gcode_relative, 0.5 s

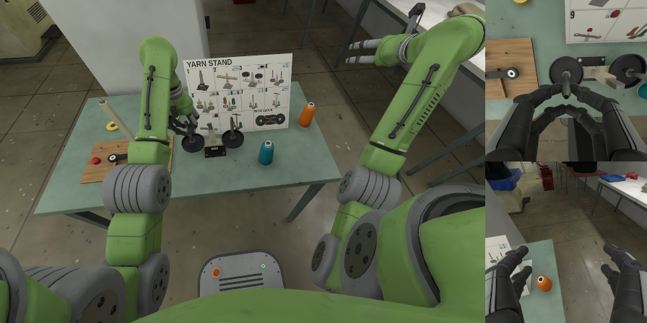R 622 -471 348, 83 -17 -53, -21 -98 -1, 116, tips 18 -66 147, 18 66 147, -18 66 146, -18 -66 147. L 565 132 161, 1 0 -100, -6 -100 0, 7, tips 19 11 146, 18 -12 146, -18 -6 143, -18 5 143. Base. Camera 102 -10 653, 53 -6 -85, -12 -99 0

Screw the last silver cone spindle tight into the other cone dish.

T1 G91 G1 X0.0 Y0.0 Z0.0 A0.0 B0.0 C0.0 S116.5
T2 G91 G1 X8.6 Y14.5 Z0.0 A0.1 B-0.3 C-55.7 S0.0
T2 M100 (index) 0.0 1.3 -0.8
T2 M100 (middle) 0.0 1.2 -0.5
T2 M100 (ring) 0.0 -1.1 -0.5
